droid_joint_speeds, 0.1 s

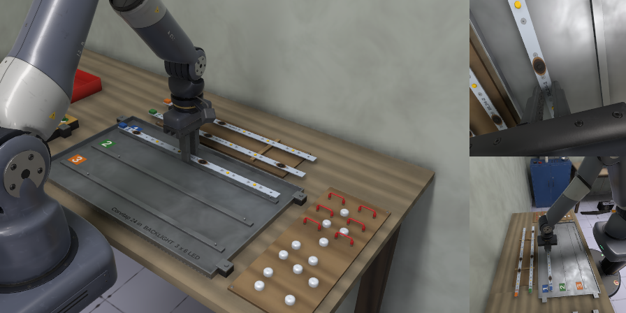R joints -7 49 90 0 40 -83, 508 55 24, 0 0 -100, -100 1 0, 16. Torso joints 533. Base. Camera -195 -599 640, 67 50 -55, 60 -80 1

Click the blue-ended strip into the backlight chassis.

[-0.03, 0.05, -0.02, 0.00, -0.03, 0.03, 1.00, 0.000, 0.000, 0.000, 0.00]
